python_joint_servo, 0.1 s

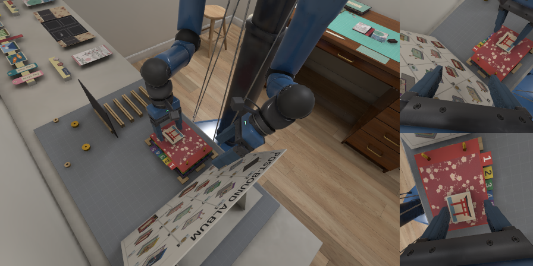R joints -33 10 101 10 -104 128, 428 57 97, 2 22 -97, 100 -3 1, 70. L joints 29 -16 140 34 -99 104, 399 253 197, 56 -32 -76, -76 -56 -32, 94. Torso joints 717. Base. Camera 651 390 670, -43 -37 -82, -74 67 8
right.servo_j([-0.575, 0.180, 1.771, 0.183, -1.809, 2.233])
right.gripper.move(0.070)
left.servo_j([0.511, -0.273, 2.435, 0.593, -1.722, 1.817])
left.gripper.move(0.094)
torso.move(0.717)
base.move(0.000, 0.000, 0.000)

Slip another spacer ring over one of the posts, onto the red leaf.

right.servo_j([-0.486, 0.222, 1.753, 0.207, -1.785, 2.264])
right.gripper.move(0.034)
left.servo_j([0.509, -0.271, 2.434, 0.591, -1.723, 1.819])
